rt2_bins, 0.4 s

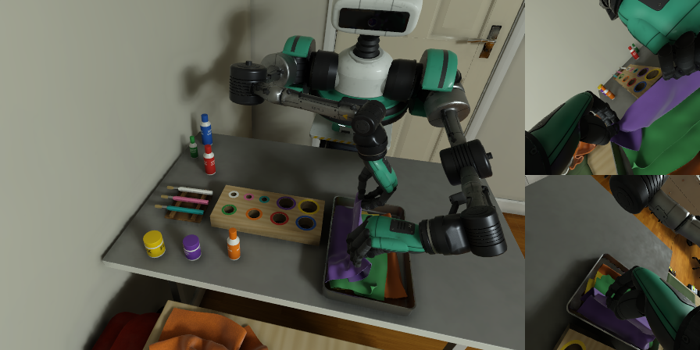R 465 63 99, 1 -35 -94, -5 94 -35, 0, tips 16 45 122, 22 57 125, 4 55 124, -13 51 121, -28 53 109. L 643 73 99, 1 -34 -94, 13 93 -34, 0, tips 16 -42 123, 21 -55 126, 4 -54 125, -13 -49 122, -28 -51 109. Base. Camera 1112 10 630, -75 -24 -61, -31 95 1

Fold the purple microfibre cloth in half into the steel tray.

0 126 145 110 128 128 128 255 128 128 128 128 128 128 128 128 128 128 128 128 128 128 128 126 146 109 128 128 128 255 128 128 128 128 128 128 128 128 128 128 128 128 128 128 128 128 128 128
